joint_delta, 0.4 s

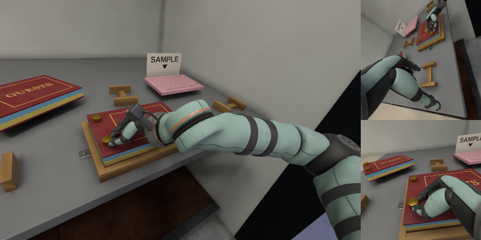R joints 98 65 -57 122 72 -68 136, 590 -23 68, 12 76 -64, 99 -17 -1, 4, tips 11 28 103, 13 51 104, 5 38 52. L joints 124 111 -61 121 149 -92 35, 449 270 174, 0 0 -100, -77 64 0, 53, tips 13 6 105, 13 -85 105, 5 -36 63. Torso joints 70. Base. Head -22 12. Camera 293 -37 319, 75 -36 -55, -34 -93 14

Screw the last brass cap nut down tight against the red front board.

R506493499494503497498504t500497500i500503500m500500500 L500501500500500501499501t500500501i500500500m500500500 B500500500
